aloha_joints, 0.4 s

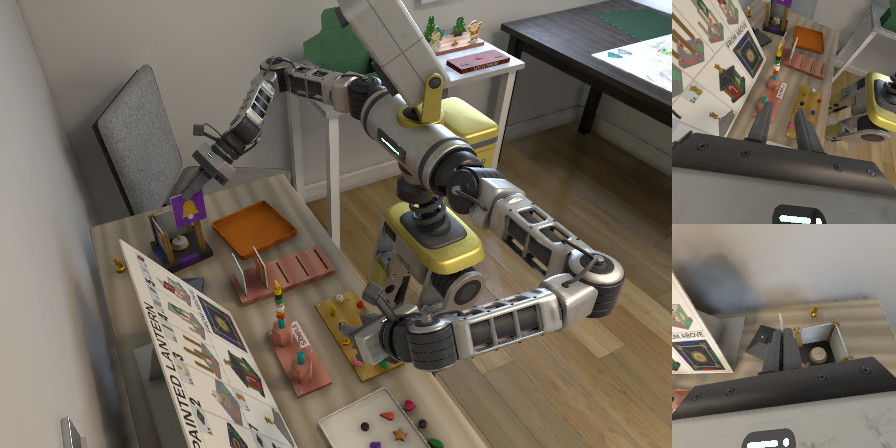R joints 84 66 -88 123 -143 55 65, 535 -229 224, 83 13 -55, 16 -99 0, 2. L joints 21 94 -19 97 -33 78 -80, 379 341 262, 13 -80 -58, -99 -16 0, 32. Torso joints 469. Base. Camera 678 885 1003, -34 -69 -64, -89 45 -1
[0.359, 1.636, -0.336, 1.701, -0.575, 1.360, -1.398, 0.29, 1.474, 1.152, -1.535, 2.144, -2.492, 0.958, 1.130, 0.02, 0.469, 0.000, 0.000, 0.000]

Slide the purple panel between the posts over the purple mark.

[0.359, 1.636, -0.336, 1.701, -0.575, 1.360, -1.398, 0.29, 1.426, 1.167, -1.538, 2.038, -2.526, 0.790, 1.067, 0.00, 0.469, 0.000, 0.000, 0.000]
